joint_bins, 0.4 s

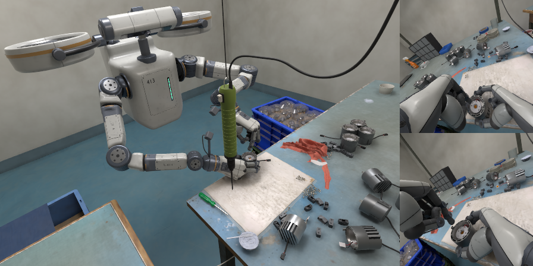R joints 45 22 -76 84 37 -11 89, 471 139 34, -11 91 -40, 99 11 -1, 51, tips 15 14 124, 23 79 125, 6 81 125, -10 43 56, -22 42 51. L joints 70 49 -81 124 32 -91 100, 466 144 94, 16 -9 -98, -90 -43 -11, 0, tips 21 -44 80, 17 -48 124, 6 -44 75, -10 -40 66, -22 -39 60. Torso joints 591. Camera 953 -381 614, -72 46 -52, 60 79 -11

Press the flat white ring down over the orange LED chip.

128 128 128 128 128 128 128 96 128 128 128 128 128 128 128 128 128 128 128 128 128 128 128 120 127 124 124 118 134 131 0 128 128 128 128 128 128 128 128 128 128 128 128 128 128 128 128
